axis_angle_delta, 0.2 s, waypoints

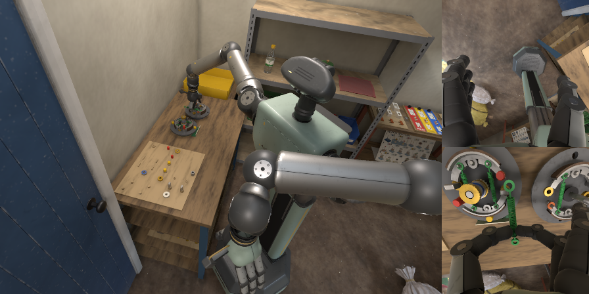R 76 -803 146, -4 -6 -100, -70 -71 7, 3, tips 0 -13 128, 23 87 141, 0 7 130, -23 87 141. L 492 264 509, 0 0 -100, 0 -100 0, 126, tips 0 76 145, 23 -74 147, 0 -74 147, -23 -74 147. Base. Camera 688 426 1135, -41 -58 -70, -85 51 8

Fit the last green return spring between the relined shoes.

right position: 0.0 0.0 0.0; gripper: 0.0; thumb: 0.0 0.3 -0.1; index: 0.0 0.0 0.0; middle: 0.0 -0.3 -0.3; ring: 0.0 0.5 -0.3
left position: 0.0 0.0 0.0; rotation: -0.94 0.06 0.34 0.1
base: -7.6 -7.8 0.2
